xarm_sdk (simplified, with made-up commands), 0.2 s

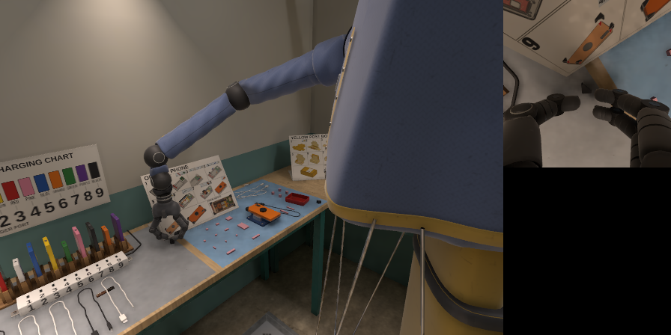R 804 -171 33, 0 0 -100, -92 -40 0, 20, tips 0 -22 159, 15 20 161, -15 20 160. Base. Camera 155 648 676, 30 -89 -33, -95 -30 -5
arm.set_servo_cartesian([804.5, -171.0, 33.4, 179.9, 0.0, -66.2])
arm.set_gripper_position(110)
arm.move_thumb(0.0, -22.0, 159.0)
arm.move_index(15.2, 20.2, 160.7)
arm.move_middle(-15.2, 20.2, 160.3)
base.move(0.0, 0.0, 0.0)

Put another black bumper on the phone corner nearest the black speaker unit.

arm.set_servo_cartesian([805.2, -170.4, 26.8, 179.9, 0.0, -66.0])
arm.move_thumb(0.0, -22.1, 159.0)
arm.move_index(15.2, 20.3, 160.6)
arm.move_middle(-15.2, 20.3, 160.2)
